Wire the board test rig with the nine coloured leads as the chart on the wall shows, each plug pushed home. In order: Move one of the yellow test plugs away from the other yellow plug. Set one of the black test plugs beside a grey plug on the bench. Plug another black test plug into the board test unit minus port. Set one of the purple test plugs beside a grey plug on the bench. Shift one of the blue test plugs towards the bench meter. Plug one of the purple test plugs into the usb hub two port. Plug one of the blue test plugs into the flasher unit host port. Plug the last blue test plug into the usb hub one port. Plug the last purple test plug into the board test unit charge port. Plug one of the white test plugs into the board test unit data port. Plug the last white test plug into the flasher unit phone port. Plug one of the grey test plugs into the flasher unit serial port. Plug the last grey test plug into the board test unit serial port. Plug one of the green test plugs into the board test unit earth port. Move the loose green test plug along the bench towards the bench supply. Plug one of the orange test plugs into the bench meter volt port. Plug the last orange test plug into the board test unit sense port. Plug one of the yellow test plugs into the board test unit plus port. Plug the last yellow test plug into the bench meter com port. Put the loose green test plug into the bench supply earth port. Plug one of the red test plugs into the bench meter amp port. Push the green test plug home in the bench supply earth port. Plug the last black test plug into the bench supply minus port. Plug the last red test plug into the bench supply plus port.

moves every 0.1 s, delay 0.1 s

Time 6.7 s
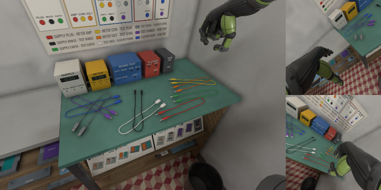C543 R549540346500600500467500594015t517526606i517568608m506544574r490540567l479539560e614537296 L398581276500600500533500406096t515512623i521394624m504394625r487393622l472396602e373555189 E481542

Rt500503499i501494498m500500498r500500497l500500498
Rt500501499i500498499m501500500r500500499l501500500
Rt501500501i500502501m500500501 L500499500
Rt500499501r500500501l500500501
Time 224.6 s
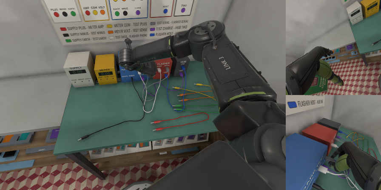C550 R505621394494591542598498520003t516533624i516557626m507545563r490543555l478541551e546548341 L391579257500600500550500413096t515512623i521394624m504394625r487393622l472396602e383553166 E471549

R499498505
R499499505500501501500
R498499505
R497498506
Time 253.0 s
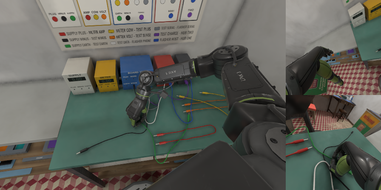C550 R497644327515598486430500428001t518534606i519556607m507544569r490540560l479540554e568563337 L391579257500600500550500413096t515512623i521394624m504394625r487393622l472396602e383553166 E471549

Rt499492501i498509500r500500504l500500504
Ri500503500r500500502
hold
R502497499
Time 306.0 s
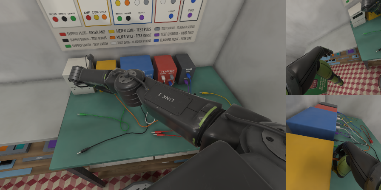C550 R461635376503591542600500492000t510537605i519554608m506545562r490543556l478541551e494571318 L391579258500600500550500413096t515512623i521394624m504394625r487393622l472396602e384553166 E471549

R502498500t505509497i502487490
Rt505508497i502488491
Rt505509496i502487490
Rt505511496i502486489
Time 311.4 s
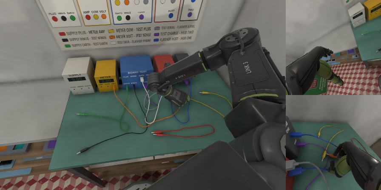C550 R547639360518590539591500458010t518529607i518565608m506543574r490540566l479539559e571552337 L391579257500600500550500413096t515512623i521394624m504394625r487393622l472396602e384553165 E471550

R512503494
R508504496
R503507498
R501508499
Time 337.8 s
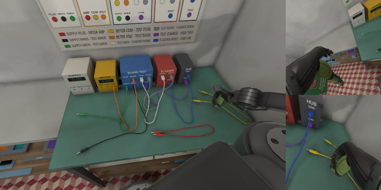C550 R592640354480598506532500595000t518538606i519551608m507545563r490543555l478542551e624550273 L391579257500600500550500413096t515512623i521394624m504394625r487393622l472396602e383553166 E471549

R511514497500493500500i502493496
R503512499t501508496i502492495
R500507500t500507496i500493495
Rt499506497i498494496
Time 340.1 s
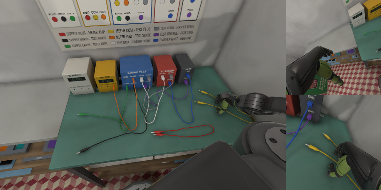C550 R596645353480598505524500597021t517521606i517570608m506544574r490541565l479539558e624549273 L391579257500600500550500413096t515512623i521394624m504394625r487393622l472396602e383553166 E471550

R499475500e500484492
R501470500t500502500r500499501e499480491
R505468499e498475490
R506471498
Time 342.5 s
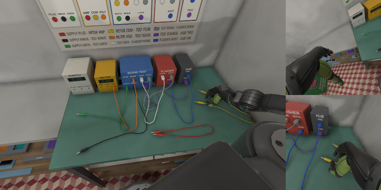C550 R580639357457590510524500597009t517530606i518564608m506543574r490540566l479539560e624553272 L391579257500600500550500413096t515512623i521394624m504394625r487393622l472396602e383553166 E471550

R494512502
R497509501
R498507500
R498505499
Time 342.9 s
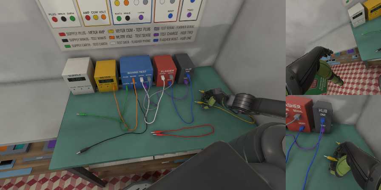C550 R578644358457590510523500597009t517530606i518565608m506543574r490540566l479539560e624559274 L391579257500600500550500413096t515512623i521394624m504394625r487393622l472396602e383553166 E471550

R499502500
R500501500
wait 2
Rt500504501i500495501
hold
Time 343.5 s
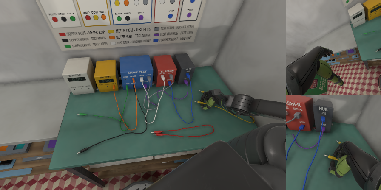C550 R577645358457590510523500597009t518530606i518565607m506543574r490540566l479539560e624560275 L391579257500600500550500413096t515512623i521394624m504394625r487393622l472396602e383553166 E471549

hold
Rt500503500i501495500
Ri501495500
Rt500498500i501495500
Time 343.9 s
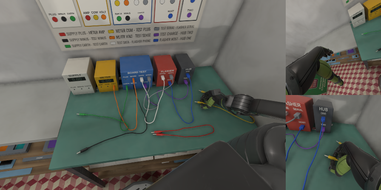C550 R577645358457590511523500597003t518533607i518560608m506543574r490540566l479539560e624560275 L391579257500600500550500413096t515512623i521394624m504394625r487393622l472396602e383553166 E471549

Ri500499500
Rt500506497i501493496m500500499r500500499l500500499
Rt501515492i502487491m500500497r500500497l500500497
R500501499t502520488i504482487
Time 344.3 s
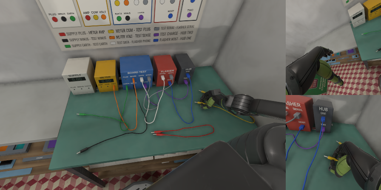C550 R577645358457590510523500597002t518533606i519556608m506543574r490540566l479539559e624560274 L391579257500600500550500413096t515512623i521394624m504394625r487393622l472396602e383553166 E471549

R502499499m500500497r500500497
R504497499t502520488i503481487m500500497r500500497l501501498
R506488499t502518490i504483489m500500497l501501498
R507476499t501513493i503486492m500500497r500500497l501501498
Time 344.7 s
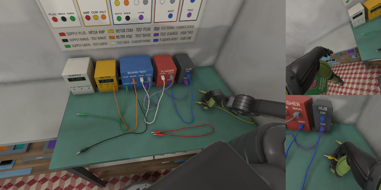C550 R578645358458590510523500597000t518536605i519555607m506544570r490540562l479540556e624559274 L391579257500600500550500413096t515512623i521394624m504394625r487393622l472396602e383553166 E471550

R505471499t500509495i502490494m500500497r500500497l500500498
R502475499m500500497l500500498
R499484500t500508495m500500497r500501497l500500498
Ri502491494m500500497l500501498
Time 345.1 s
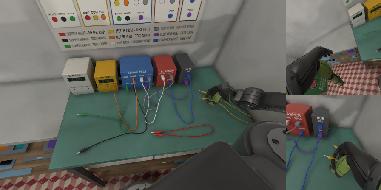C550 R580635357457590510524500597000t518536606i519555608m506544566r490540559l479540554e624549272 L391579257500600500550500413096t515512623i521394624m504394625r487393622l472396602e383553166 E471549

Rt501508496m500501498
R500500500i502491495r499501499l500501499
R500499500
hold
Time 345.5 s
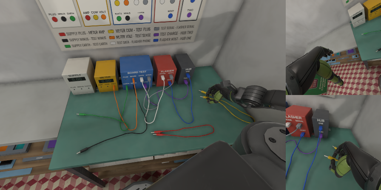C550 R580633357457590510523500597000t518535606i519555608m506544563r490541557l478541552e624548272 L391579257500600500550500413096t515512623i521394624m504394625r487393622l472396602e383553166 E471549

Rm500501499r500502499l500500499
hold
R498498498500500498500
R492495494498500492500
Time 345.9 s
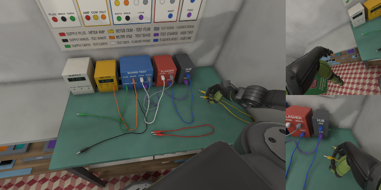C550 R580633357457590510523500597000t518535606i520555608m506545562r490543556l478542551e624548272 L391579257500600500550500413096t515512623i521394624m504394625r487393622l472396602e383553166 E471550

R485490488496500485500
R478486482494501479500t501511495i501490494e500501505
R470485478494503477500t501513493i501488492e497505520
R457487476495509482500t501515491i501486490e492509542
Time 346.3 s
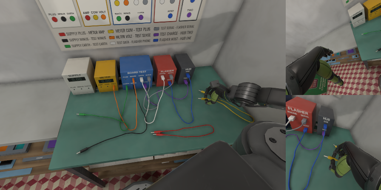C550 R575630352477597506524500597000t518535606i520555608m506545562r490543556l478542551e624548272 L391579257500600500550500413096t515512623i521394624m504394625r487393622l472396602e383553166 E471549

R447489476496514489500t502517490i501484489e483512565
R442493477497517495500t503519488i502483487
R448496482498517498500t503520487i503482486
R471498491499510499500
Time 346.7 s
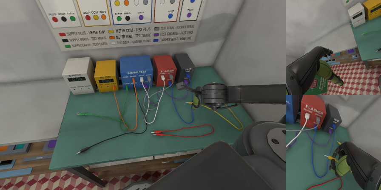C550 R555625341496600502542500591000t518536606i519555608m506545562r490543556l478542551e617553297 L391579257500600500550500413096t515512623i521394624m504394625r487393622l472396602e383553166 E471550

R491499497
R500500498t503519488
Rt502515492i503485490
Rt501510494i502489493m500500499r500501499l500501499
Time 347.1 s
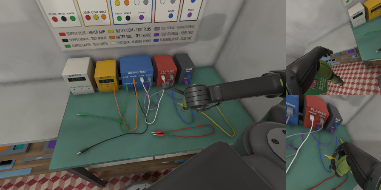C550 R548625338497600502550500587000t518536606i519555608m506545562r490543556l478542551e610555308 L391579257500600500550500413096t515512623i521394624m504394625r487393622l472396602e383553166 E471549

Rt501508496i502491495
hold
Rm500500501l501500501
hold
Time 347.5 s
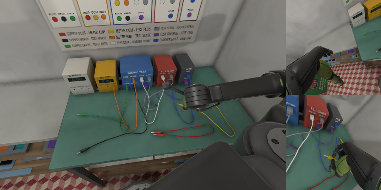C550 R548625338497600501550500587000t518535606i521555608m506545561r490544555l478543550e610555308 L391579257500600500550500413096t515512623i521394624m504394625r487393622l472396602e383553166 E471549

Rr500499501
R498499501501501500500
R493500503502503500500
R489500504502505499500
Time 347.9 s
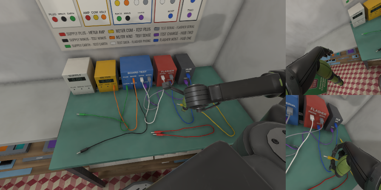C550 R547625338497600502550500587000t518535606i522555608m506545562r490543556l478542551e610555309 L391579257500600500550500413096t515512623i521394624m504394625r487393622l472396602e383553166 E471549

R487500505502506499500
R487500505502505499500
R488500504503505499500t502509495i498491494
R489499504503505499500
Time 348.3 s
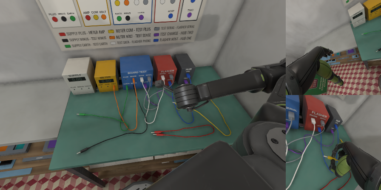C550 R542625340498600505557497582000t518535606i522555608m506545562r490543556l478542551e602557317 L391579257500600500550500413096t515512623i521394624m504394625r487393622l472396602e383553166 E471549

R488499504502505499500e481502517
R488499504503505499500e480500517
R488499505503505499500
R488500505502505499500
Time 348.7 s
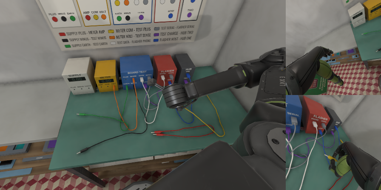C550 R537625343500600510563492577000t519535606i519555608m506545562r490543556l478542551e594558325 L391579257500600500550500413096t515512623i521394624m504394625r487393622l472396602e383553166 E471550

R488500504502505499500
R489500504503505499500
R489499504503505500500
R488499504503505500500e479498511
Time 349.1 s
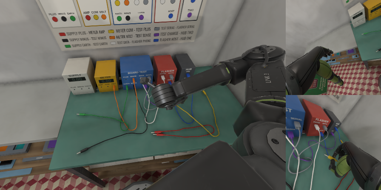C550 R532625345503599514568488572000t519535606i519555608m506545562r490543556l478542551e585560330 L391579257500600500550500413096t515512623i521394624m504394625r487393622l472396602e383553165 E471549

R488500504503505499500e477495512
R488500504502505499500e478497510
R488499504502505499500e479500508
R489499505503505499500e479500507
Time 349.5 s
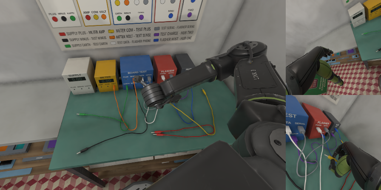C550 R526625347505598517574485566000t519535606i519555608m506545562r490543556l478542551e576559335 L391579257500600500550500413096t515512623i521394624m504394625r487393622l472396602e383553166 E471550

R489500504503505499500e480499507
R489500504503505500500e479498506
R489500504502505500500e479497505
R489499504502505499500e478496505
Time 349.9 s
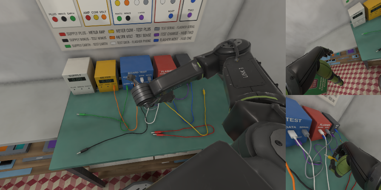C550 R521626349508597521579481559000t519535606i519555608m506545562r490543556l478542551e567558338 L391579257500600500550500413096t515512623i521394624m504394625r487393622l472396602e383553165 E471550

R488499504503505499500e477495505
R488499504503505500500e479495504
R489499504502505500500e481495503
R489500504502505499500e479499502
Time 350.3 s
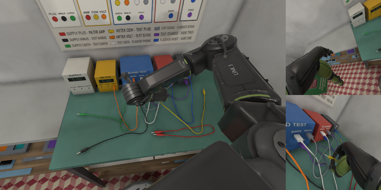C550 R515626351511596524583478552000t519535606i519555608m506545562r490543556l478542551e557556340 L391579257500600500550500413096t515512623i521394624m504394625r487393622l472396602e384553165 E471550

R489500504503505499500e481498502
R489500504503505499500e479499501
R489499505502505499500e482497501
R489499505502505500500e482498500
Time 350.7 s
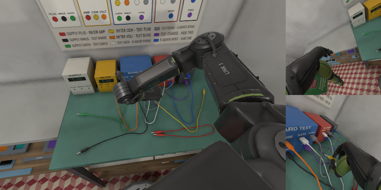C550 R510626353514595527586475544000t519535606i519555608m506545562r490543556l478542551e548555341 L391579257500600500550500413096t515512623i521394624m504394625r487393622l472396602e384553165 E471550

R489499504503505500500e480500499
R489500504503505499500e480499499
R489501505502505499500e481499499
R489500504502505500500e481498498 Le499502501
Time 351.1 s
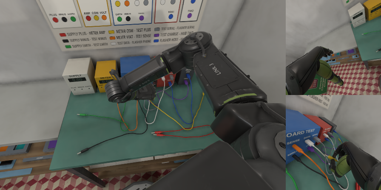C550 R505627356518594529589472536000t519535606i519555608m506545562r490543556l478542551e540555340 L391579257500600500550500413096t515512623i521394624m504394625r487393622l472396602e384553165 E471549

R489498504503505500500e480498497
R488498505503505499500e479497497 Le501496500
R489502505502505499500e479499496
R489500504503505499500e482501496
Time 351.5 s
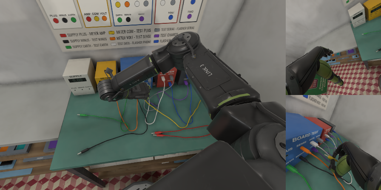C550 R499627358521593531591470528000t519535606i519555608m506545562r490543556l478542551e531555339 L391580257500600500550500413096t515512623i521394624m504394625r487393622l472396602e384553165 E471549

R489498504503505500500e480498495
R490500504502505500500e481500495 Le500502500
R489499505503505500500t500510495e480499494
R489501504503505499500
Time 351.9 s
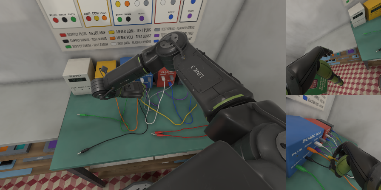C550 R494627360525591533593468519000t519535606i519555608m506545562r490543556l478542551e523554337 L391579257500600500550500413096t515512623i521394624m504394625r487393622l472396602e384553165 E471549

R488498505503505499500
R489500504502505499500
R489500505502505500500
R489499505503505500500
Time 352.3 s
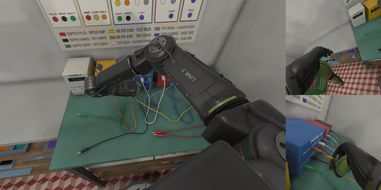C550 R489627362529589535593466510000t518535606i519555608m506545562r490543556l478542551e515556334 L391579257500600500550500413096t515512623i521394624m504394625r487393622l472396602e384553165 E471549

R489499504503504499500t500511495i502489494l500499500
R489500504503504499500t501514493i503487492
R489500505503505499500t501510495i502490494
R492500505502504500500t501512494i501488493e480505489
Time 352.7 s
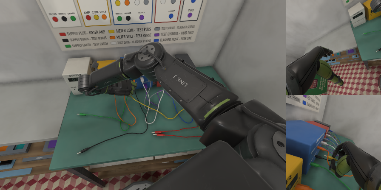C550 R483627365533587536593464502000t518535606i520555608m506545562r490543556l478542551e508559330 L391579257500600500550500413096t515512623i521394624m504394625r487393622l472396602e384553165 E471549

R496499505501502500500t501514493i502486492
R499498505i500487491
Rt501511494i501489493
hold
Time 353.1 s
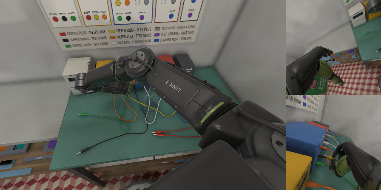C550 R481627367535587536593464497000t517536607i519555609m506545562r490543556l478542551e503561327 L391579257500600500550500413096t515512623i521394624m504394625r487393622l472396602e384553166 E471550

hold
hold
hold
hold
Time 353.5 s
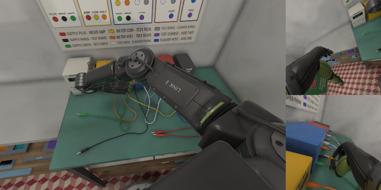C550 R481627367535586536593464497000t517536607i519555609m506545562r490543556l478542551e503561327 L391579257500600500550500413096t515512623i521394624m504394625r487393622l472396602e384553165 E471549

R503499499
hold
hold
R502498500
hold
